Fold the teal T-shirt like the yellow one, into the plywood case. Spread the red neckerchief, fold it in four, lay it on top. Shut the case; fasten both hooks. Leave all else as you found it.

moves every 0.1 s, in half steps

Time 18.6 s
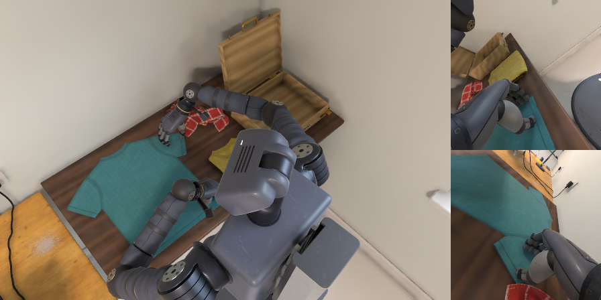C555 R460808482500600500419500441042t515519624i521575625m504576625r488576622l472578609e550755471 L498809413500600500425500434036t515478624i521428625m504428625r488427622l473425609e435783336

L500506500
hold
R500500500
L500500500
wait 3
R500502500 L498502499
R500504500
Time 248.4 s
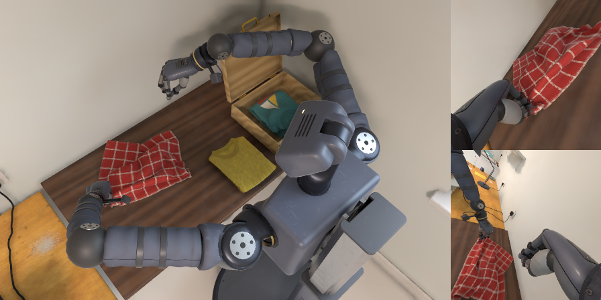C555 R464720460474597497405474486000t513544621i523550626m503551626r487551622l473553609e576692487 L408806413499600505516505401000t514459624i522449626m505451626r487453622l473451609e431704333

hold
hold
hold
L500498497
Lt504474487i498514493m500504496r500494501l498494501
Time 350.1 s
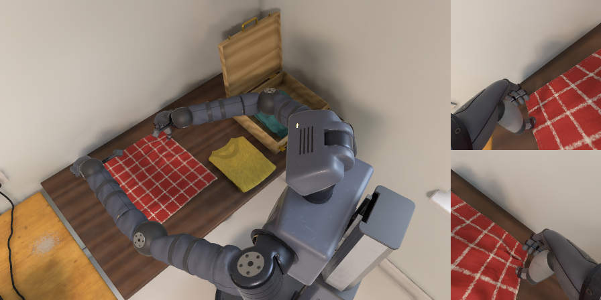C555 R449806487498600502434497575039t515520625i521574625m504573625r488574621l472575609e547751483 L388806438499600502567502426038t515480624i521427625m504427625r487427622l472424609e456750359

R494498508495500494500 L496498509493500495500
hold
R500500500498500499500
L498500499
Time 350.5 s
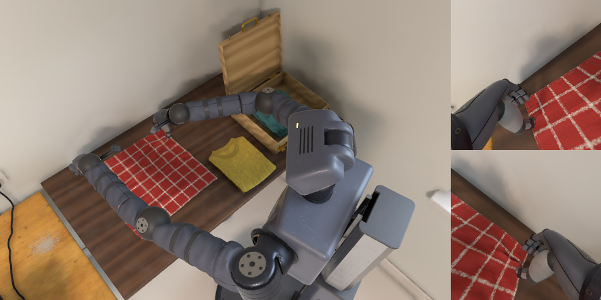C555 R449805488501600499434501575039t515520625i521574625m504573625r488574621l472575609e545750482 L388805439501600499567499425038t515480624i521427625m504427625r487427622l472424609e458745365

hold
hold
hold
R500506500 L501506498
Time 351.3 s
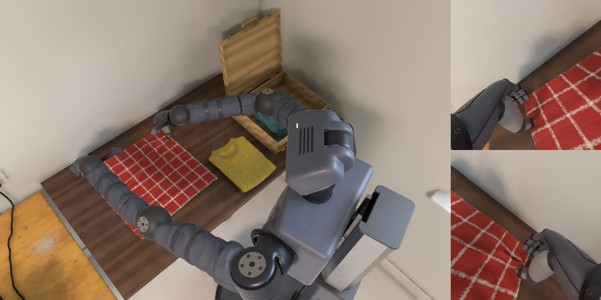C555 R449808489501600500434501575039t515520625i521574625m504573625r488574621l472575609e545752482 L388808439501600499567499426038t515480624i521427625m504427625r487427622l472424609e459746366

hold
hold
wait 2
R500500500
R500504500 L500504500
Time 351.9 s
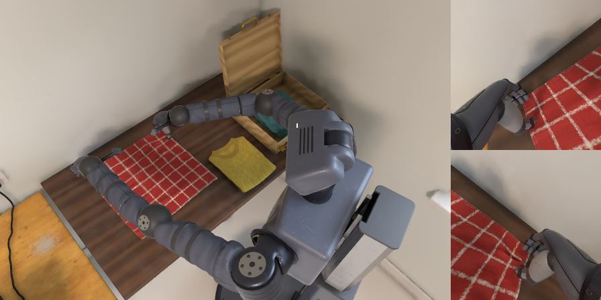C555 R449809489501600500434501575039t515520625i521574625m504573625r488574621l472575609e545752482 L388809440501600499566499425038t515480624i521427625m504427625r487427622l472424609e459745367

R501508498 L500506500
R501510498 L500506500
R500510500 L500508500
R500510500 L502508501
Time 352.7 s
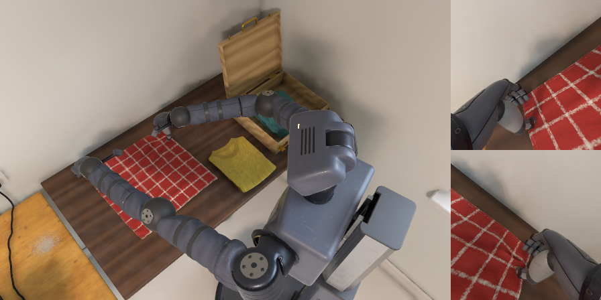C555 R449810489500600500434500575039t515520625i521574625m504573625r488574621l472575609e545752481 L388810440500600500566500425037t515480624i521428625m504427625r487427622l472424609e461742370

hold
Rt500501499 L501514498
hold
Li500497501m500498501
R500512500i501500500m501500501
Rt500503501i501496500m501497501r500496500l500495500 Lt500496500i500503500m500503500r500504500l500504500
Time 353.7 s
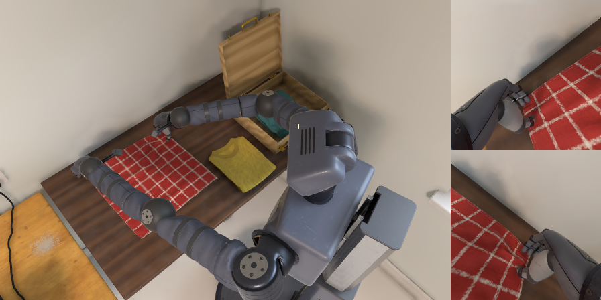C555 R449810488500600500434500575030t514523625i521567625m504567625r488569621l472569609e545753481 L388810440500600500566500425028t515475624i521432626m504433625r487432622l472430609e461743370

Rt501506500i500495500m500495500r500496500l500495500 Lt500496500i500506500m500505500r500505500l500505500
Ri500495500m500495500r500496500l500495500 Lt500496500i500506500m500505500r500505500l500505500
Rt501507500i500495500m500495500r500496500l500495500 L501516496t500496500i500506500m500505500r500505500l500505500
Rt501508499i500495500m500495500r500496500l501496500 Lt500496500i500507500m500505500r500505500l500505500
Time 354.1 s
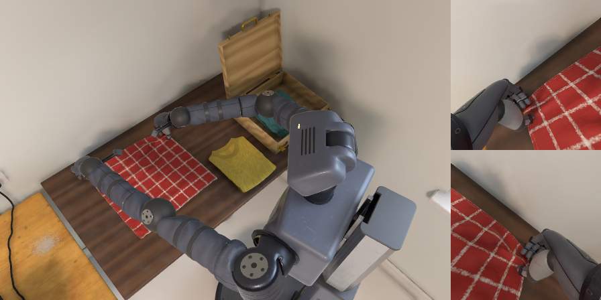C555 R449810488500600500434500575022t514525625i521561626m504561625r488564621l472562609e545753481 L388810440500600500566500425017t516471624i521438626m504439625r487439622l472436609e461743370

Rt501508499i500495500m500495500r500496500l501496500 Lt499496500i500507500m500505500r500505500l500506500
Rt501508499i500494500m500495500r500496500l500496500 Lt499496500i500507499m500505500r500505500l501506500
R500514503t501506500i500494500m500495500r500496500l500496500 Lt500496500i500507499m500505500r500505500l501506500
Rt500505500i500494500m500495500r500496500l500496500 Lt500495500i500501500m500505500r500505500l500506500
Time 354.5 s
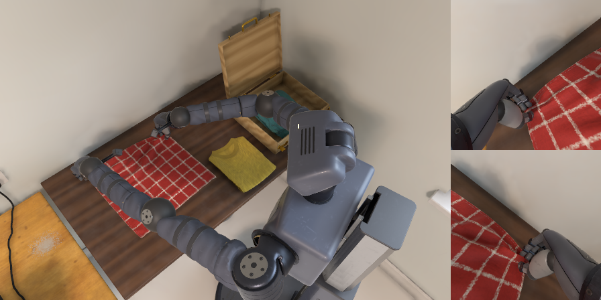C555 R449810488500600500434500575009t515532624i521556626m504556625r488559621l472558609e545753481 L388810440500600500566500425007t515467624i521445625m504444625r487444622l472443609e461743370

Rt500505500i500494499m500495500r500496500l500496500 L501514496t500495500m500505500r500505500l500505500
R502516501t500506500i500494499m500495500r500496500l500496500 Lt500495500m500505500r500505500l500506500
Rt500507500i500495499m500495500r500495500l500496500 L500514497t500494500m500505500r500505500
Rt501509498i499496499m500498499r500493500l500495500 Lt500493500m500504500
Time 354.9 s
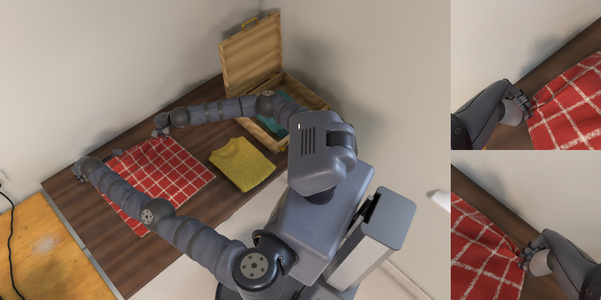C555 R449810488499600500434500575001t515535625i522551626m504550626r488554621l472552609e545753481 L389810440500600500566500425000t515463625i521446626m504451626r487451622l472450610e461743370

Rt503525490i498487494m501493496r500493500 Lt500492500
Rt505539481i497479490m501488494 Lt500493499i500502499m500501499
Rt506542478i497476488m501487494 Lt501481493i500510497m500506497
R500514503 Lt503467484i499517493m501510495
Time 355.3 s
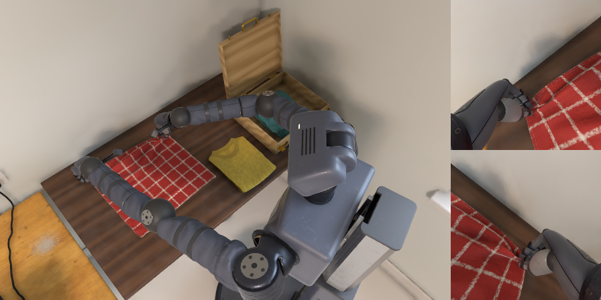C555 R449810488500600500434500575000t515536625i521551626m504550626r488547622l472549609e545753481 L389810439500600500566499425000t515461626i521446625m504451626r487453622l472451609e461743370

Lt505459476i498522490m502513493
R500516503t506542477
L500516497
R502516501m501488493
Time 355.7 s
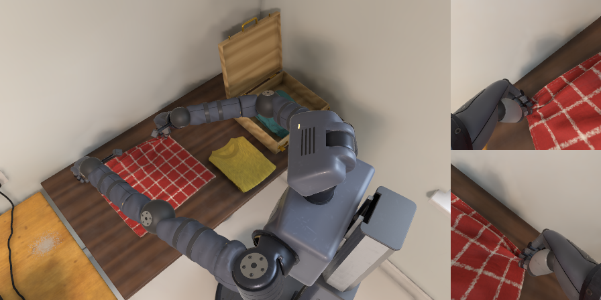C555 R449810488500600500434499575000t515536625i521550626m505549626r488547621l472549609e545753481 L388810439500600500566500425000t516458625i522447626m503454625r487453622l472451609e460744369

R503516500 L502516497
hold
R504514501 L502516497
R504516501
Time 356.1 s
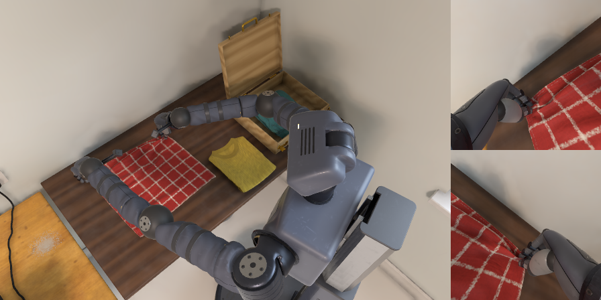C555 R449810488500600500434499575000t515538625i521550626m502547625r488547621l472549609e545753481 L388810439500600500566500425000t516457624i522446626m503454625r487453622l472451609e459746366

R503516500 L503516495
hold
R504516498 L503516495
R506516499
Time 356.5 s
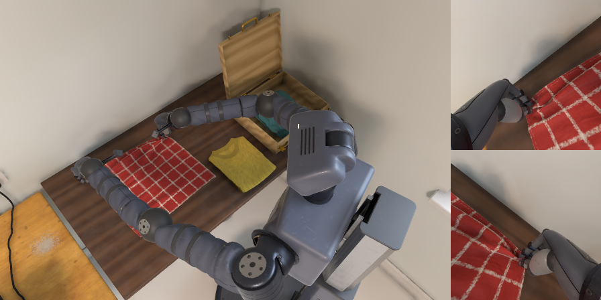C555 R449810488499600500434499575000t515538625i522551626m502547625r488547621l472549609e546753481 L389810439500600500566500425000t516457624i522446626m503454625r487453622l472451609e459748365

L503516495
hold
hold
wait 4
R503510500 L502508497
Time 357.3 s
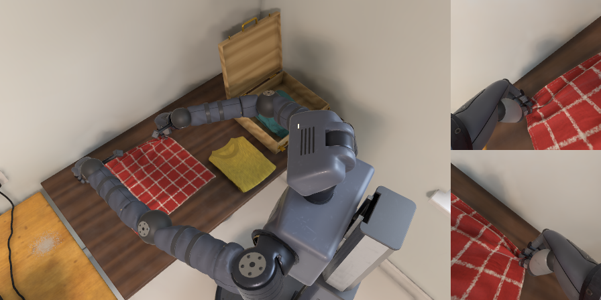C555 R449810488499600500434499575000t515538625i522551626m502547625r488547621l472549609e546753481 L389810439500600500566500425000t516456624i522446626m503454625r487453622l472451609e458748364

R504504498 L503500495
R504494498 L502492494498498499500
R505484496 L503482495
R505478496 L506474495502500501500t504464479
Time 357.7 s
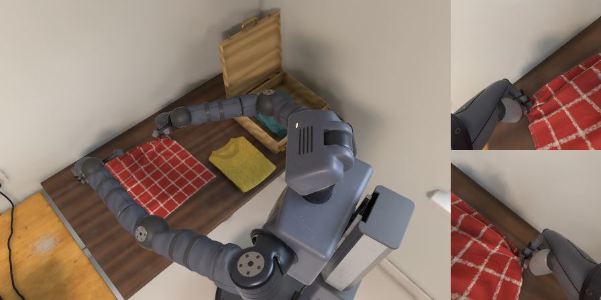C555 R450808487500600500434500575000t515538625i522551626m503546624r488547621l472549609e546752482 L390808438501600499567499426000t516454623i523445627m504457623r487453622l472451609e457750360

R505476496 L508474491
R506476495503500502500 L508478489503500502500
R506478495505500503500 L510480490505500503500
R505482493503500502500 L510484490
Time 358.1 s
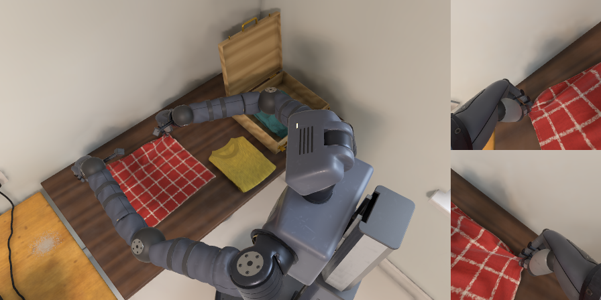C555 R451803486499600502434498575000t515538625i522551626m503546624r488547621l472549609e548751484 L391802436498600502567502425000t516453623i523445627m503457623r487453622l472451609e455754352

R505486493503500502500 L508488491503500502500
L505492493
R501498498
R500500500
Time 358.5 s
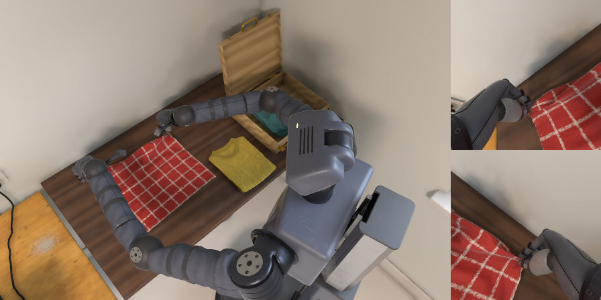C555 R452801485498600503434496575000t515538625i522551626m503546624r488547621l472549609e548751484 L393801435497600503567504425000t516453623i523445627m504457623r487453622l472451609e454756348

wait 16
Rt505539478
hold
hold
hold
hold
R504492498500500503500 L505492496500500503500
R507484493502500504500 L508484491502500504500
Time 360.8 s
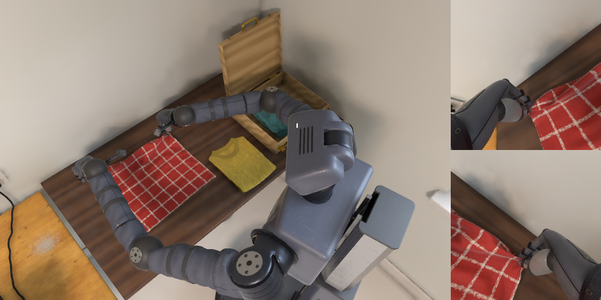C555 R452800485497600504434495575000t515538625i522551626m503546624r488547621l472549609e549751484 L393800434497600503566505425000t516453623i523445627m504457623r487453622l472451609e454756347

R510480490505500503500 L511478488505500503500
R510480490505498503500 L514476488505500503500
R511478488504498505500 L516478484505498503500
R514478488505500506500 L516476484507498505500
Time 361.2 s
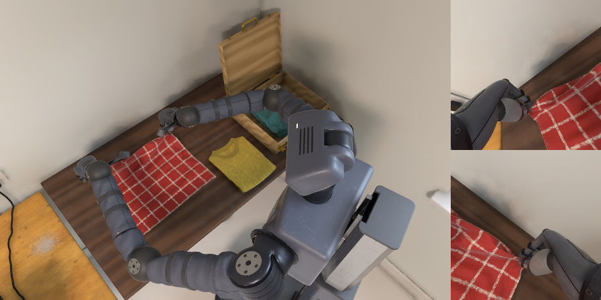C555 R454796483494600507433491574000t515538625i522551626m503546624r488547621l472549609e551750486 L396795432494600507567509426000t516453623i523445627m504457623r487453622l472451609e453759340

R515478486507500505500 L517474483507500505500
R516478484507498505500e515492510 L519474479505500506500
R517480483505498506500e515492510 L520476478505500506500
R518482481505498506500 L523480477507498505500m501505497
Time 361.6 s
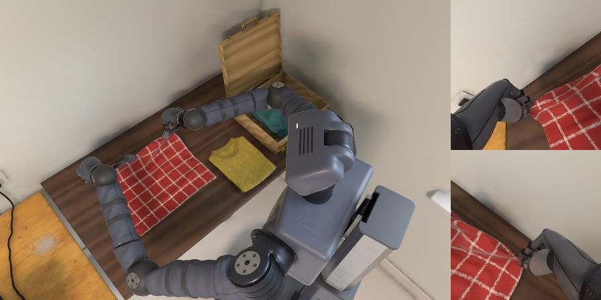C555 R457791480489599512433484573000t515538624i522551626m503546624r488547621l472549609e554749488 L400790427489599511566516427000t515453623i523445627m504459622r487453622l472451609e453761332

R522482479505498506500 L524478476507498505500
R523482477507498507500 L525478474507500505500e501506457
R524482476507498507500 L528478471507500507500e500504454
R525484474508498506500 L531480470507498507500
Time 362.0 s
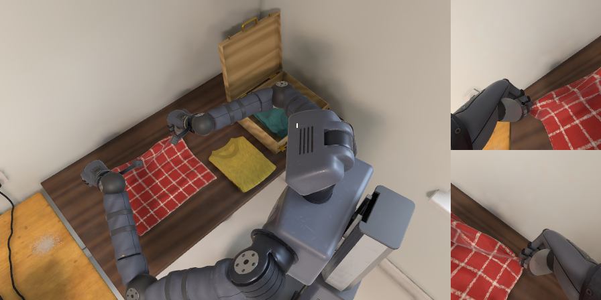C555 R462787475483597516433477571000t515538624i522551626m503546624r488547621l472549609e558749489 L405785422484597517566523429000t516452623i524445627m505458623r487453622l472451609e454763322

R527488472508498506500 L532484468507498505500
R528492471507496507500 L530486467508500506500
R528496473507496507500 L530494467507500507500
R528500473509498508500 L532500468507498507500
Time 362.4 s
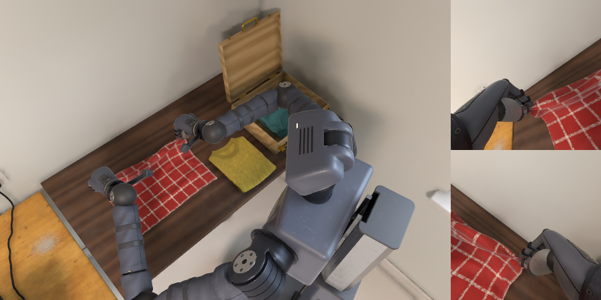C555 R468785469478595522433469568000t515538624i522551626m503546624r488547621l472549609e561750490 L412782415479595522565531431000t516452623i524445627m505458623r487453622l472451609e456766312

R527508472509498508500e512508501 L529508469509498508500
R527514472509496508500 L529516469509498508500
R525516474509496508500 L528522471509498508500
R524518476509498508500 L529524472509500508500
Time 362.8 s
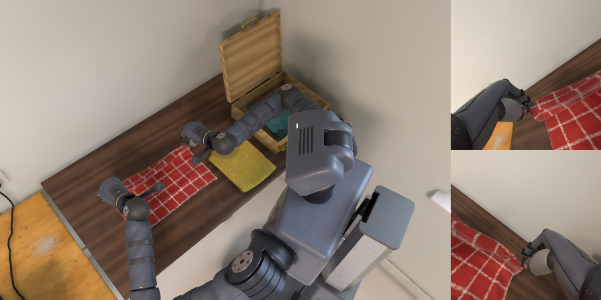C555 R473787463470592527434460564000t515538624i522551626m503546624r488547621l472549609e564753489 L418785408472592528564539434000t516452623i524445627m505458623r487453622l472451609e462771302

R523520477509498508500 L528524473509500508500
R520520478509498508500 L525524474509500508500
R521520480509500508500 L523524477510500507500
R518520481507500507500 L519524479510500507500
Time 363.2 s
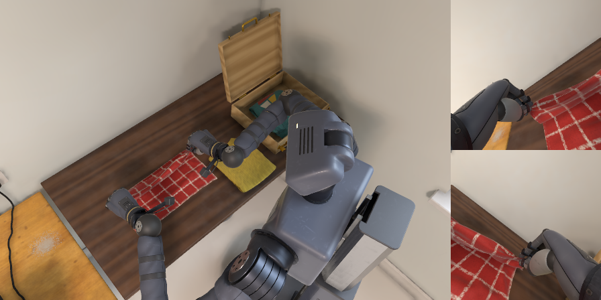C555 R478791459464587533437451560000t515538624i522551626m503546624r488547621l472549609e566758487 L424790403466588534561548437000t516452623i524444627m505458623r487453622l472451609e469775293

R516520484507500507500 L518524481507500507500
R515520486507500507500e500512493 L517524483507500507500
R514520488507500505500 L516524484507500507500
R511518488505500506500 L512524486505500506500
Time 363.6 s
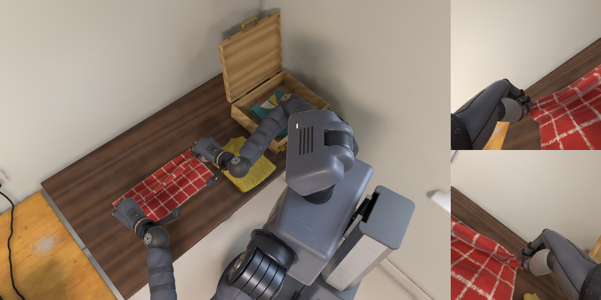C555 R481796456460584538439445557000t515538624i522551626m503546624r488547621l472549609e567761486 L427795399462584539558555440000t516452623i524444627m505458623r487453622l472451609e477778287

R511518488505500506500 L511520488505498506500
R508516491504500505500 L510518490507500505500
R505510496503500502500 L506510495503500502500
L501504498
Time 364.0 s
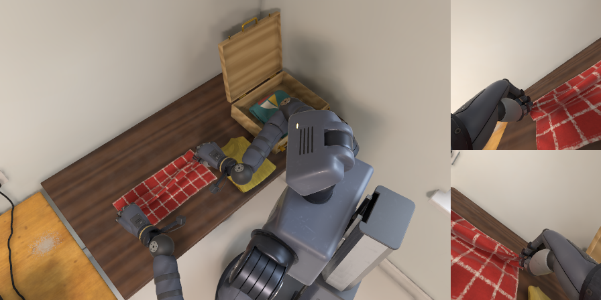C555 R483799454457581540441441555000t515538624i522551626m503546624r488547621l472549609e568764484 L429798397459581542557559442000t516452623i524444627m505458623r487453622l472451609e483781285

hold
R500500500
hold
R501500498
R502502497 L504504498502500501500
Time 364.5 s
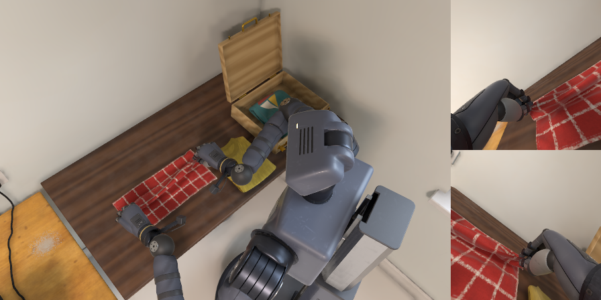C555 R483799454457581540441441555000t515538624i522551626m503546624r488547621l472549609e568764484 L429799397458581542557559442000t516452623i524444627m505458623r487453622l472451609e483781285

R507506493502500501500 L506508495
R510510490 L507510493503500502500e511500491
R511512488502500504500 L508510491e515502489
R511512488 L510514490503500502500e520506489
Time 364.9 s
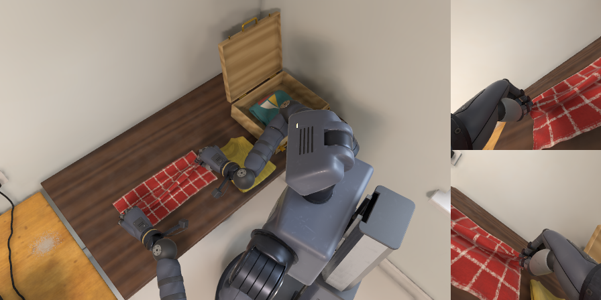C555 R485801452455579541442439555000t515538624i522551626m503546624r488547621l472549609e568766483 L431801396457579543556561443000t516452623i524444627m505458623r487453622l472451609e486782283

R512512489 L510514490e521506490
R514514488 L510514490e520506492
R512514486 L510514490
R511512488502500501500 L508512491
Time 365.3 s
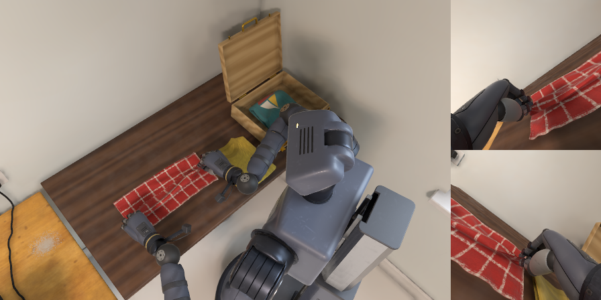C555 R488804449455579542443439554000t515538624i522551626m503546624r488547621l472549609e569768481 L433804393457579544555561444000t516452623i524444627m505458623r487453622l472451609e490783281

R510512490 L508512491
R508512491 L507510493
R507508493 L506508495
R505504496 L502504497
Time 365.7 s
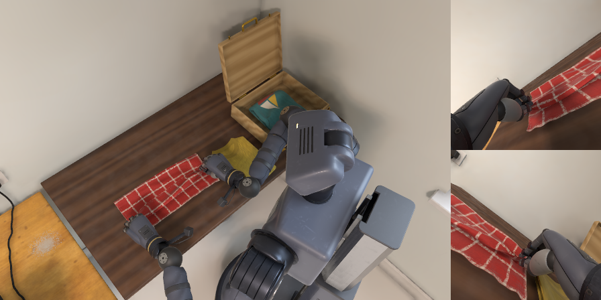C555 R489806447455579542443438554000t515538624i522551626m503546624r488547621l472549609e569770480 L434806392457579544555561444000t516452623i524444627m505458623r487453622l472451609e493784280

L501502498
hold
hold
R501500498496500495500t505538479 L501500498497500498500t504468480
R502500497491500492500t504528487i498485493m502497497r499505501l499505501 L501500498493500493500t502479488i496516492m499499499r500495500l499495500
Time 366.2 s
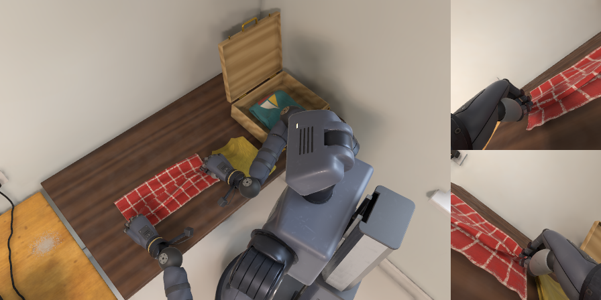C555 R490806447456580541442440555000t515538624i522551626m503546624r488547621l472549609e569770480 L435806392458580543556561443000t516452623i524444627m505458623r487453622l472451609e492783280

R502500497491500492500t501506496i499502498m501510500r499512501l499512501 L501498498491500492500t500502498i498499498m499486502r499485501l498487501
R502500497492500490500t500491500i499513500m501517501r499522502l500517501e494492505 L502498497491500492500t499519502i498491499m499479503r499483500l499480501
R502498497492500490500t500487501i499513499m501513500r500516501 L502498497490500490500t499524503i498490499m499480504r501489500l501486500
R502498497491500492500t500484502i499515500m501514501r501508499l501506499 L502500497490502490500t498526503i498493499m500484503r501493499
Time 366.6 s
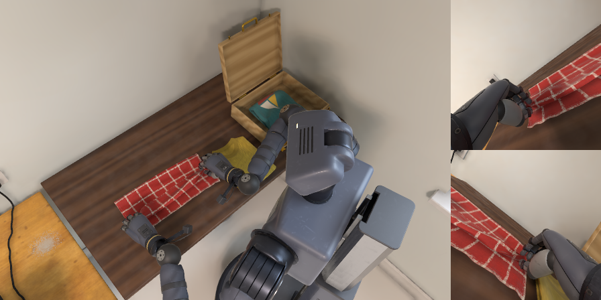C555 R490806446462585536438448558013t515533624i521561625m504561625r487565623l472564610e569769481 L435806391463585537560552439011t516465624i522436626m504441625r487437622l471434610e486780279

R503500500490500490500t500493501i500507500m500507501r501501498l501505499 L502500497491502492500t499510500i499496499m500490500l501498499
R504500498490500490500i500502500m500503501 L502500497491500492500t500501500i500499500m500495500r500497500
R502500497491500492500t500501500i500498500 L502498497491500492500i500501500m500498500
R502500497494500491500 L504498498491500492500t500498500
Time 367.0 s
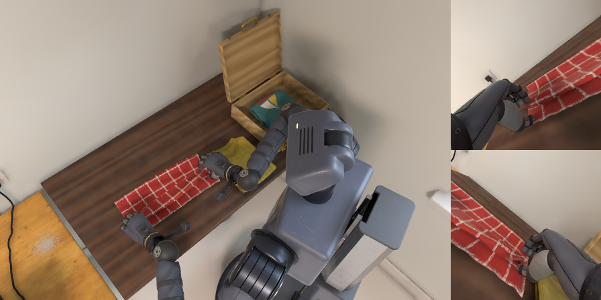C555 R491807445468590530435456562026t515526625i521568625m504567626r488566621l472569609e569768482 L436807390468589532562545436027t515475624i521432625m504433625r488434622l472432609e481776279

R501498498496500495500i500499500 Li500501500
Lt500499500
hold
hold
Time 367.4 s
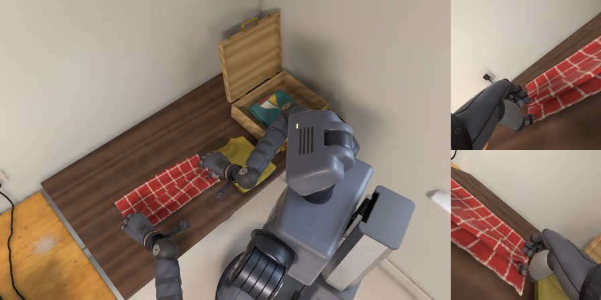C555 R491806445470591528434459563025t515527625i521566625m504566626r488566621l472569609e569768482 L436806390471591530564541435025t515473625i521433625m504433625r488433622l472432609e480776280

R499494502497502498500t500492500i500508500m500508500r500509500l500508500 L497492500495500497500t500509500i500491500m500491500r500491500l500490500
R499486502495504494500t500484500i500516500m500515500r500512501l500516500 L496484502493500493500t500517500i500483500m500483500r500485500l500482500
R496480502491504492500t500481500i500520500m500519500r500518500l501516500 L497480505491502492500t500524500i500477500m500482501r500478500l500480499
R494478501491504492500m500514500r500514500l501510500 L499480504491502492500m500483500r500483500l501487499
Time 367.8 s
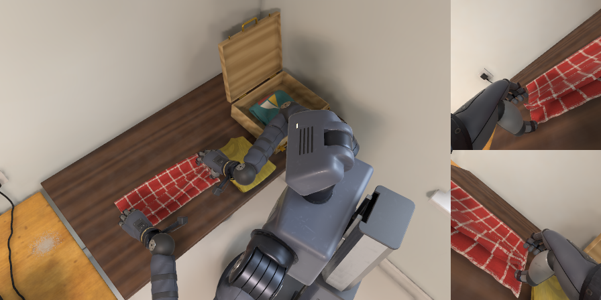C555 R491803445476594524433466566058t515511625i521584625m504583626r488581622l473585609e568767482 L436803390476594525565534432062t515492625i521414626m504416626r488415622l472412609e476774281

R494480501490504490500 L498480506490502490500m500490500
R494486501491502489500r500504500l500501500e487488505 L499486509488502489500l501498499e469484520
R493494500489502488500l499503500e486490502 L500492514488502489500l500498499
R490498498486504488500 L499496519486502488500
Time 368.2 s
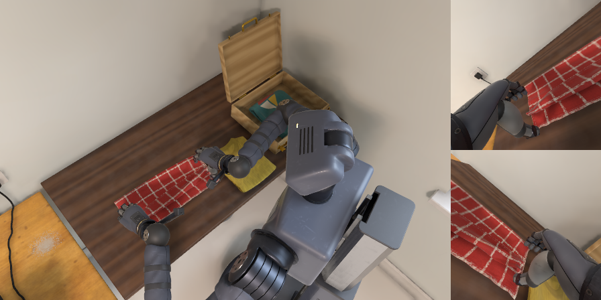C555 R490801445484597516432477570066t515507625i521588625m504587626r488588622l473589609e565765483 L436801392484597516567523429074t515498625i521409625m504409625r488409622l473411609e470771286

R486498495485504487500 L500500524486502485500
R483498493485504487500 L502500528486502485500
R481500492485504487500 L504500532485504487500
R482500490486504488500 L504498532486504488500
